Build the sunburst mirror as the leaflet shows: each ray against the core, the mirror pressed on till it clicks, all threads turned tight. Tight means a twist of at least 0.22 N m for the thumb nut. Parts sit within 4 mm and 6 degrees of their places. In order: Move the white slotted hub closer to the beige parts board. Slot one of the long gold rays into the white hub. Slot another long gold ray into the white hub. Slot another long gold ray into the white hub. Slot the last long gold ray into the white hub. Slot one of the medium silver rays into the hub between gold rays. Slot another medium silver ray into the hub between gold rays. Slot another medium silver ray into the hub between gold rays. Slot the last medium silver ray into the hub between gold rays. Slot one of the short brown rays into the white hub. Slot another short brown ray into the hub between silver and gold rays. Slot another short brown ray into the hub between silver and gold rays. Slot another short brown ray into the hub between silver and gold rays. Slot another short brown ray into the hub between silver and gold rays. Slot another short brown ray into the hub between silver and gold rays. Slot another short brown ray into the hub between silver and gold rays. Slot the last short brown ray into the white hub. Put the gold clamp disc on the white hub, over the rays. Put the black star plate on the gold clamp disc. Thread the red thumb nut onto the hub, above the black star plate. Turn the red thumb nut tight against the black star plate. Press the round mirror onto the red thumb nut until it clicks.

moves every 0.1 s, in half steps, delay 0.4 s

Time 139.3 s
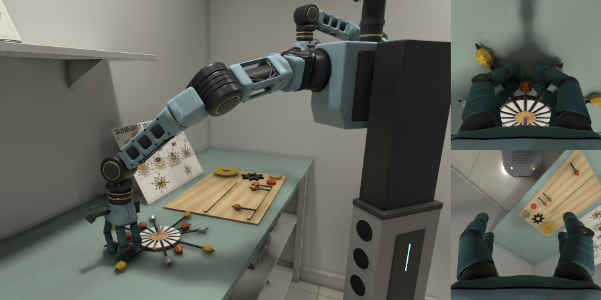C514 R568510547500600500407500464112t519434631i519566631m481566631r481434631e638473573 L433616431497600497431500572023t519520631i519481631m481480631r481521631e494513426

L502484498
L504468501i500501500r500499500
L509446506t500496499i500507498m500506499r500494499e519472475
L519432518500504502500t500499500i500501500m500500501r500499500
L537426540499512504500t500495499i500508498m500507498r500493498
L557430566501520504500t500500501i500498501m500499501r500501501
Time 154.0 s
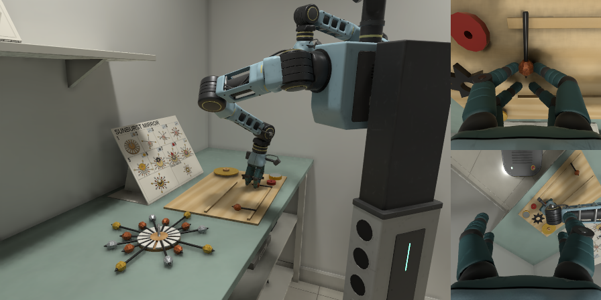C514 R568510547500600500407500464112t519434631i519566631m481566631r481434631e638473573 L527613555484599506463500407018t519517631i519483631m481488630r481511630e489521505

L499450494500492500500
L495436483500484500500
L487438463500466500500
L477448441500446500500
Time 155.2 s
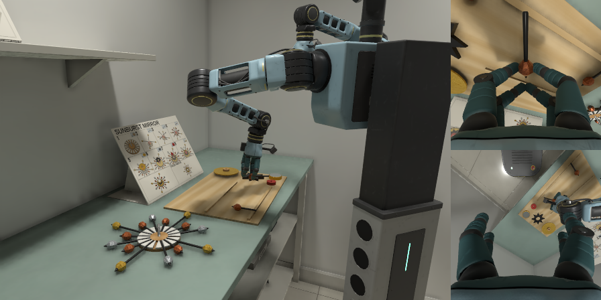C514 R568509547500600500407500464112t519434631i519566631m481566631r481434631e638473573 L520601539484599498516501401016t519516630i519484631m481494627r481505627e480515489

L447500374498382502500
L449500374498382502500
L448498376498382502500
L446498376500382500500e550450365
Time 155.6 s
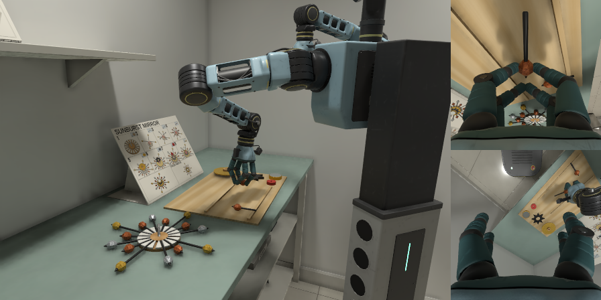C514 R568510547500600500407500464112t519434631i519566631m481566631r481434631e638473573 L511601519489599489572500431016t519516630i519484631m481494627r481505627e477512470

L447498374500382500500
L447500374500382500500
L449506372500382500500
L447512374498382502500e573464414
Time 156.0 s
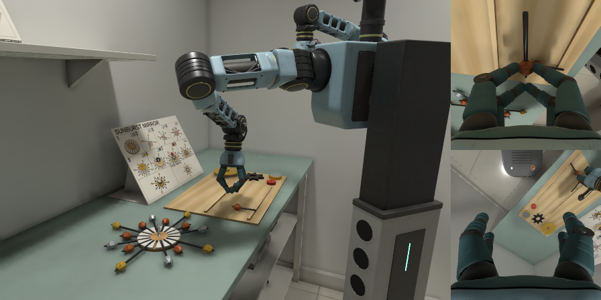C514 R568509547500600500407500464112t519434631i519566631m481566631r481434631e638473573 L502601497500599483600500497016t519516630i519484631m481494627r481505627e482503443

L449518374498382502500e571476428
L448524376498384502500e567488437
L451528381500392502500
L457530394500404502500
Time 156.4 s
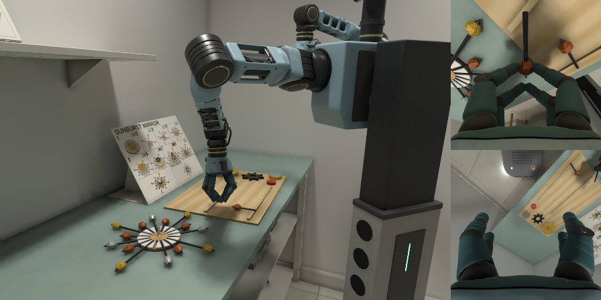C514 R568509547500600500407500464112t519434631i519566631m481566631r481434631e638473573 L494601480509599486586499551016t519516630i519484631m481494627r481505627e491497429

L469524417500426502500
L478518443500448500500
L488510467500470500500
hold
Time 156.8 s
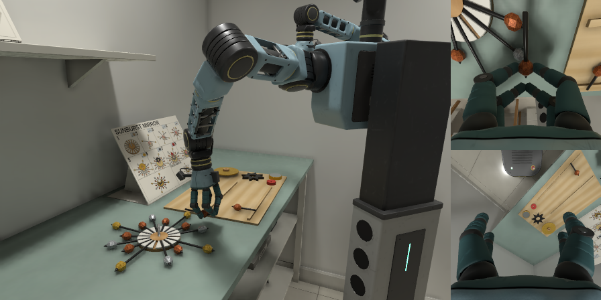C514 R568510547500600500407500464112t519434631i519566631m481566631r481434631e638473573 L486605460516599493539500592016t519516630i519484631m481494627r481505627e502494418

hold
hold
hold
L500512500499502496500
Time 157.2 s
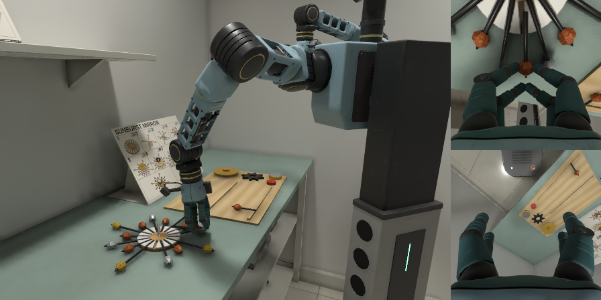C514 R568509547500600500407500464112t519434631i519566631m481566631r481434631e638473573 L481608450517599499505500600016t519516630i519484631m481494627r481505627e506494415

L499522504500502492500
L497530504
L498528502e479524514
L498524500500500498500e486520510
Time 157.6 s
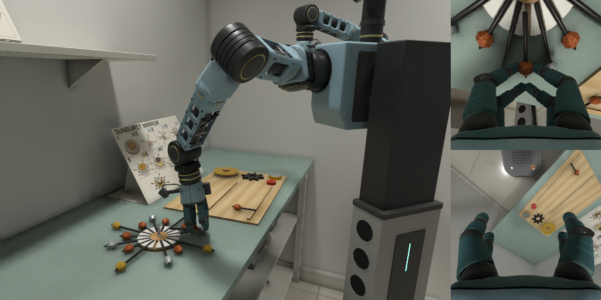C514 R568509547500600500407500464112t519434631i519566631m481566631r481434631e638473573 L481608449517599499503500600016t519516630i519484631m481494627r481505627e506494415

L498518500e491516506
L498512500
L498508500
L496504499
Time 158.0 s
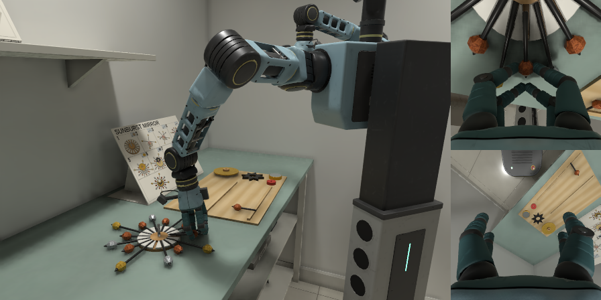C514 R568509547500600500407500464112t519434631i519566631m481566631r481434631e638473573 L480613450521598499504500600016t519516630i519484631m481494627r481505627e502497418

L496500499t500491497i500516494m500507497r500493497
Lt500497499i500505498m500503499r500498499
Lt500501500i500499500m500499500r500501500
Lt500503500i500497500m500497500r500503500
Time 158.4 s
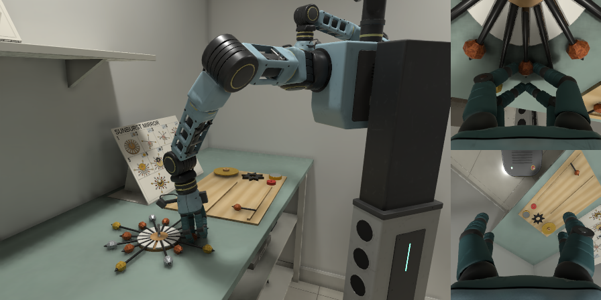C514 R568509547500600500407500464112t519434631i519566631m481566631r481434631e638473573 L480615450521598499504500600016t519516630i519484631m481494627r481505627e501499418

Lt500504500i500496500m500495500r500504500
hold
Lt500501500i500497500
Lm500499500
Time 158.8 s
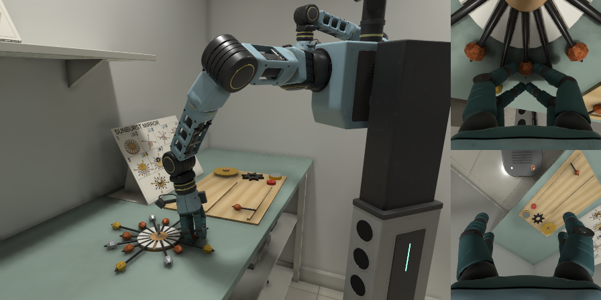C514 R568510547500600500407500464112t519434631i519566631m481566631r481434631e638473573 L479615450521598499504500600019t519518631i519482631m481492628r481507628e501500419

hold
Lm500496501r500506501
Lm500495501r500507501
hold
Lr500503501
hold
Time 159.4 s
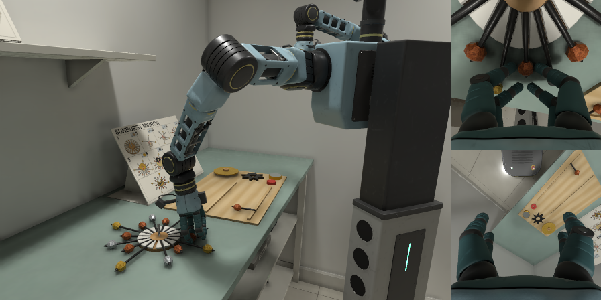C514 R568509547500600500407500464112t519434631i519566631m481566631r481434631e638473573 L479615450521598499504500600026t519520631i519478631m481488628r481510628e500500419

hold
L502486500t500501500m500498501r500502501
L504470501m500496502r500503501
L507448507500502502500r500503501
L513432517500504502500m500497501r500503501
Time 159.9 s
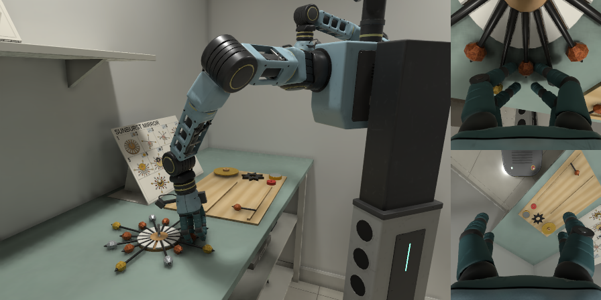C514 R568509547500600500407500464112t519434631i519566631m481566631r481434631e638473573 L479615450521598499504500600026t519520631i519478631m481484629r481517629e500500419

L528430544501510506500e528468483
L543436575500516508500e514472492
L562456612502522513500m500499500e490490508
L574476636503528517500r500501500e459506533
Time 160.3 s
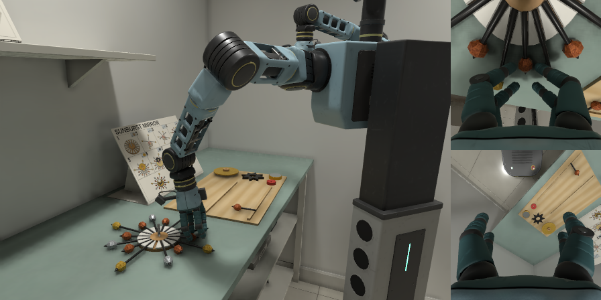C514 R568510547500600500407501464112t519434631i519566631m481566631r481434631e638473573 L479612450521598499504500600027t519521631i519478631m481481630r481519630e502498417

L583490654505530519500e435524553
L588498659505532519500e417540572
L585502653507530518500e412548589
L576508635507528516500e416550602
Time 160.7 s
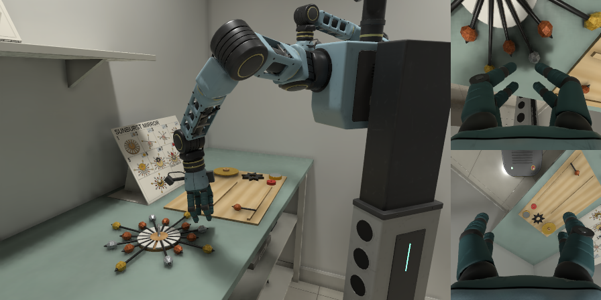C514 R569509547500600500407501464112t519434631i519566631m481566631r481434631e638473573 L485602460517599498511501599027t519521631i519478631m481479631r481521631e505493416

L560510603506520511500
L543510571505514507500
L525506541503508505500
hold
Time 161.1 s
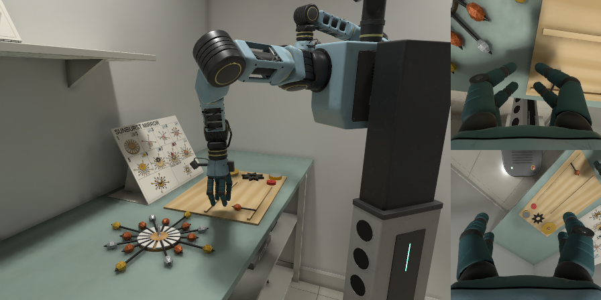C514 R568509547500600500407501464112t519434631i519566631m481566631r481434631e638473573 L497601484506600497527501596027t519521631i519478631m481479631r481521631e493498426

hold
L504500501502500500500
hold
L502498498
